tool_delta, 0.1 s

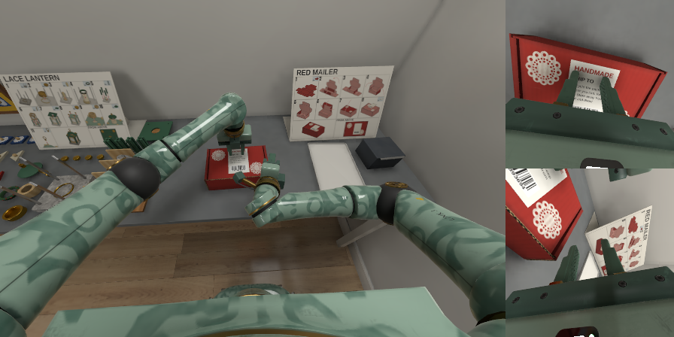R 63 443 356, 17 32 93, 6 -95 32, 36. L -63 481 439, -2 99 14, 100 1 10, 35. Base. Head -3 53. Camera 571, 0 80 60, 100 0 0

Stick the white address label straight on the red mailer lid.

R467531524508506497507 L482500486 B500500500
